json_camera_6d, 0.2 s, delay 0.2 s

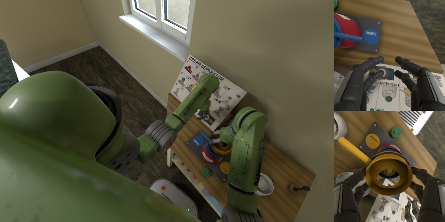R 271 150 651, 1 46 89, -100 -8 5, 93, tips 19 -56 148, 18 53 147, -18 52 147, -18 -55 147. L 179 18 788, 0 55 83, -75 -55 36, 24, tips 19 20 146, 18 -20 147, -18 -20 146, -18 20 147. Base. Camera 1594, 0 -56 -83
{"right": {"position": [0.271, 0.150, 0.651], "rotation": [-0.099, 0.883, -0.459, -0.995, -0.083, 0.055], "gripper": 0.093, "thumb": [0.019, -0.056, 0.148], "index": [0.018, 0.053, 0.147], "middle": [-0.018, 0.052, 0.147], "ring": [-0.018, -0.055, 0.147]}, "left": {"position": [0.179, 0.018, 0.788], "rotation": [-0.663, 0.622, -0.417, -0.749, -0.553, 0.365], "gripper": 0.024, "thumb": [0.019, 0.020, 0.146], "index": [0.018, -0.020, 0.147], "middle": [-0.018, -0.020, 0.146], "ring": [-0.018, 0.020, 0.147]}, "base": [0.000, 0.000, 0.000]}

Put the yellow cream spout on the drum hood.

{"right": {"position": [0.270, 0.167, 0.677], "rotation": [-0.099, 0.883, -0.458, -0.995, -0.084, 0.055], "gripper": 0.078, "thumb": [0.018, -0.041, 0.148], "index": [0.019, 0.028, 0.146], "middle": [-0.017, 0.026, 0.145], "ring": [-0.017, -0.024, 0.145]}, "left": {"position": [0.179, 0.018, 0.788], "rotation": [-0.663, 0.622, -0.417, -0.749, -0.553, 0.365], "gripper": 0.024, "thumb": [0.019, 0.020, 0.147], "index": [0.018, -0.020, 0.147], "middle": [-0.018, -0.020, 0.147], "ring": [-0.018, 0.021, 0.147]}, "base": [0.000, 0.000, 0.000]}
